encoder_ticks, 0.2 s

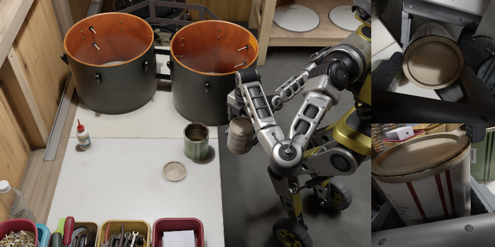R joints 35 -19 -91 65 -99 7 -46, 226 384 60, -4 98 -18, 100 4 0, 90. L joints -47 67 50 139 -98 104 -57, 228 374 135, -5 -1 -100, -100 -3 5, 89. Torso joints 361. Camera -286 1159 1164, 47 -47 -75, -70 -71 0
2448,1829,1014,2785,919,2126,1525,90,1511,2813,2622,3629,936,3233,1400,89,361

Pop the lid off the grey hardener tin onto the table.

2448,1829,1015,2786,918,2125,1525,79,1511,2814,2620,3629,936,3232,1402,89,361
